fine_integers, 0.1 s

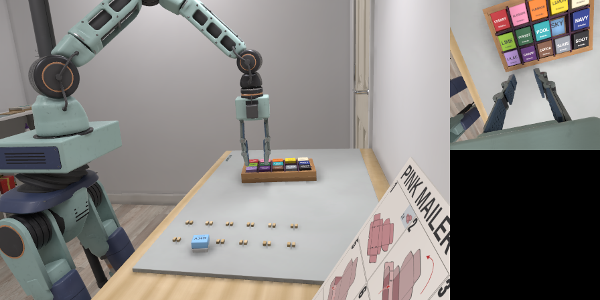R 496 233 93, 1 1 -100, 99 12 1, 44. Base. Camera 703 -858 401, -26 94 -24, 97 25 -8
49646,23317,9274,-20780,-23529,-166,4410,0,0,0

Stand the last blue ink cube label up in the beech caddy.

48825,17331,9274,-20661,-23580,-29,4410,0,17,0
